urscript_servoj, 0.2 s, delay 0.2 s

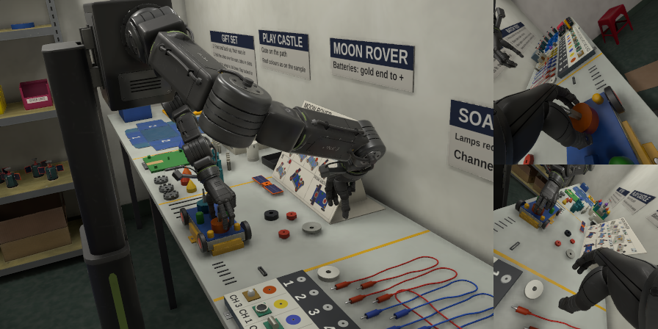R joints 11 72 -36 93 110 -58 -85, 386 -362 982, 0 0 -100, 17 98 0, 54, tips 13 6 105, 20 72 105, 5 72 105, -8 33 56, -18 32 50. L joints 29 24 -102 109 5 -47 31, 193 -69 872, 0 0 -100, -26 97 0, 54, tips 12 -6 105, 20 -72 105, 5 -72 105, -8 -34 55, -18 -33 50. Torso joints 924. Base. Camera -120 -1171 1451, 32 88 -35, 92 -38 -9
servoj([0.1970, 1.2560, -0.6325, 1.6198, 1.9150, -1.0054, -1.4807]) # right
rq_move(86) # right
set_thumb([0.013, 0.006, 0.105]) # right
set_index([0.020, 0.072, 0.105]) # right
set_middle([0.005, 0.072, 0.105]) # right
set_ring([-0.008, 0.033, 0.056]) # right
set_little([-0.018, 0.032, 0.050]) # right
servoj([0.5062, 0.4206, -1.7839, 1.8953, 0.0949, -0.8167, 0.5489]) # left
rq_move(84) # left
set_thumb([0.012, -0.006, 0.105]) # left
set_index([0.020, -0.072, 0.105]) # left
set_middle([0.005, -0.072, 0.105]) # left
set_ring([-0.008, -0.034, 0.055]) # left
set_little([-0.018, -0.033, 0.050]) # left
set_torso([0.924])
set_base([0.000, 0.000, 0.0000])

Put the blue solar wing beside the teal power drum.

servoj([0.1970, 1.2563, -0.6327, 1.6213, 1.9144, -1.0048, -1.4793]) # right
rq_move(84) # right
set_index([0.020, 0.073, 0.105]) # right
set_little([-0.018, 0.033, 0.050]) # right
servoj([0.5175, 0.5884, -1.6704, 2.1258, 0.0875, -0.9518, 0.6456]) # left
rq_move(113) # left
set_thumb([0.012, -0.011, 0.105]) # left
set_index([0.020, -0.067, 0.105]) # left
set_middle([0.005, -0.067, 0.105]) # left
set_ring([-0.008, -0.034, 0.054]) # left
set_base([0.000, 0.000, -0.0001])
